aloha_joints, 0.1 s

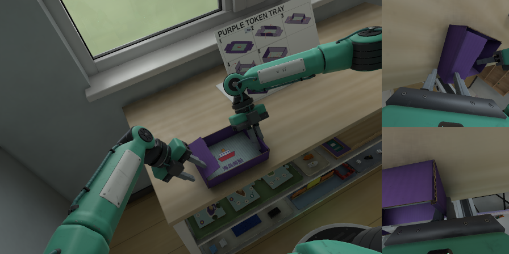R joints 78 -5 -94 61 -60 98 -111, 479 140 26, -67 2 -74, -3 -100 0, 7. L joints 104 74 -120 104 127 -69 18, 479 363 61, -17 -56 -81, 8 -83 55, 43. Torso joints 501. Base. Camera 110 440 633, 67 -17 -72, -42 -89 -18
[1.815, 1.295, -2.099, 1.815, 2.220, -1.212, 0.308, 0.39, 1.359, -0.084, -1.633, 1.073, -1.052, 1.704, -1.942, 0.06, 0.501, 0.000, 0.000, 0.000]

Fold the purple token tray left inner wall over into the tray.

[1.834, 1.144, -2.124, 1.775, 2.194, -1.337, 0.474, 0.39, 1.342, -0.093, -1.633, 1.049, -1.035, 1.722, -1.956, 0.06, 0.500, 0.000, 0.000, 0.000]
